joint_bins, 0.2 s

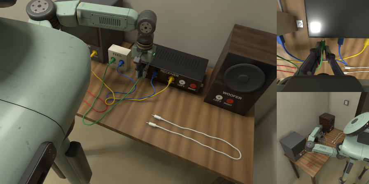R joints -28 107 83 114 72 89 105, 596 -227 853, -1 0 -100, -20 -98 0, 11. Torso joints 568. Base. Camera -38 -296 1447, 66 8 -75, 19 -98 6

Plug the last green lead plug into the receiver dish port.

128 128 129 128 128 128 128 0 128 128 128 128
